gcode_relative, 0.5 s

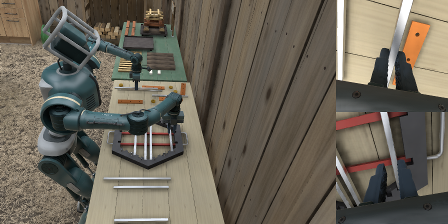R 533 -14 90, 0 0 -100, 100 4 0, 18. L 323 431 87, 0 -1 -100, 3 -100 1, 12. Base. Camera 391 -1133 1037, 8 80 -59, 100 -5 7

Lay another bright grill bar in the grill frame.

T1 G91 G1 X-9.6 Y-103.4 Z13.4 A0.2 B0.1 C32.6 S35.6
T2 G91 G1 X32.2 Y-91.2 Z39.3 A0.1 B0.0 C19.4 S0.0
